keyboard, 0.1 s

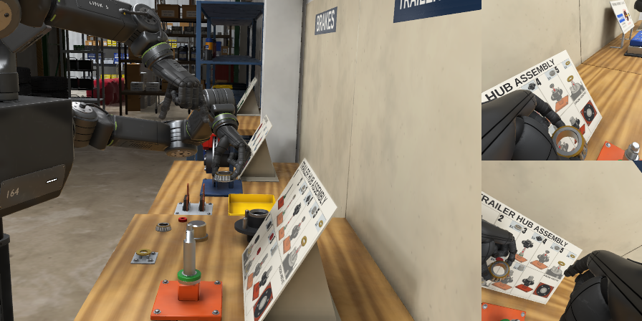R -111 139 1069, 0 100 0, 93 0 -37, 61, tips 13 -11 103, 13 89 104, 5 36 63, -9 34 56, -18 32 50. L -27 270 1133, -29 84 -46, -85 0 53, 24, tips 12 -14 104, 13 -63 105, 5 -38 52, -9 -36 47, -19 -35 42. Base. Camera 1368, 1 21 98, 100 -2 0

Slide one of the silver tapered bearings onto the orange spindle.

L> a11 f10 s17 e2 x15
